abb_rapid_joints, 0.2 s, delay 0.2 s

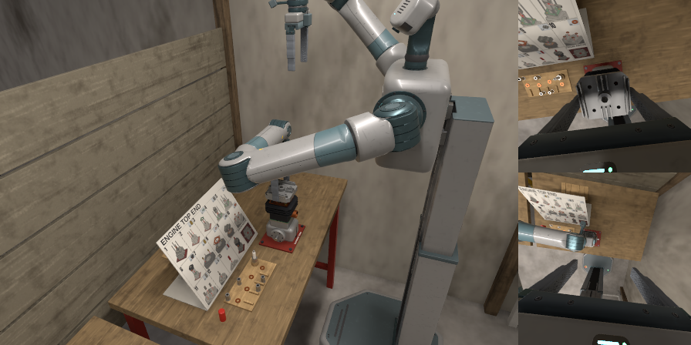R joints 134 24 -90 103 -47 97 -98, 438 -61 705, 0 0 -100, 0 -100 0, 128. L joints 74 28 -92 121 -107 89 93, 464 74 240, 0 0 -100, 0 -100 0, 112. Torso joints 924. Base. Camera 46 1112 977, 38 -78 -50, -91 -41 -6
T_ROB_R: MoveAbsJ [133.5,24.2,-90.4,103.1,-47.1,97.4,-98.4], vmax, fine, tool0;
T_ROB_R: g_MoveTo 128.0;
T_ROB_L: MoveAbsJ [74.4,27.9,-92.0,120.7,-106.8,89.2,93.2], vmax, fine, tool0;
T_ROB_L: g_MoveTo 111.8;
Set_torso [924.5];
Set_base [0.0,0.0,0.0];

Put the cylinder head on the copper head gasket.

T_ROB_R: MoveAbsJ [133.5,24.2,-90.4,103.1,-47.1,97.4,-98.3], vmax, fine, tool0;
T_ROB_L: MoveAbsJ [73.9,27.9,-92.3,120.5,-107.5,88.8,93.1], vmax, fine, tool0;
T_ROB_L: g_MoveTo 101.5;
Set_base [0.0,0.1,0.0];
